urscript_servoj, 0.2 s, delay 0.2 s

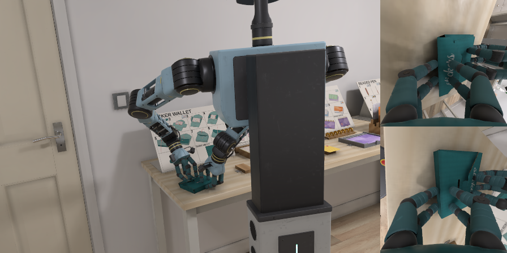R joints 66 -12 -124 89 -150 64 -81, 313 157 823, 43 26 -86, 74 45 51, 18, tips 18 -17 131, 19 18 131, -19 18 131, -19 -17 131. L joints 66 40 -106 67 -62 76 -132, 386 221 826, -52 -32 -79, -67 -42 61, 19, tips 19 18 131, 19 -18 131, -19 -18 131, -19 18 131. Torso joints 794. Base. Camera -906 363 1350, 97 -12 -22, -14 -99 -8
servoj([1.1503, -0.2113, -2.1633, 1.5557, -2.6202, 1.1190, -1.4172]) # right
rq_move(213) # right
set_thumb([0.018, -0.017, 0.131]) # right
set_index([0.019, 0.018, 0.131]) # right
set_middle([-0.019, 0.018, 0.131]) # right
set_ring([-0.019, -0.017, 0.131]) # right
servoj([1.1566, 0.7016, -1.8582, 1.1650, -1.0815, 1.3253, -2.3049]) # left
rq_move(211) # left
set_thumb([0.019, 0.018, 0.131]) # left
set_index([0.019, -0.018, 0.131]) # left
set_middle([-0.019, -0.018, 0.131]) # left
set_ring([-0.019, 0.018, 0.131]) # left
set_torso([0.794])
set_base([0.000, 0.000, 0.0000])

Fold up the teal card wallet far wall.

servoj([1.1502, -0.2109, -2.1632, 1.5541, -2.6199, 1.1176, -1.4175]) # right
rq_move(215) # right
set_thumb([0.018, -0.016, 0.131]) # right
set_middle([-0.019, 0.016, 0.131]) # right
servoj([1.2118, 0.7907, -1.8875, 1.3804, -1.1802, 1.2246, -2.1707]) # left
rq_move(213) # left
set_index([0.019, -0.017, 0.131]) # left
set_middle([-0.019, -0.017, 0.131]) # left
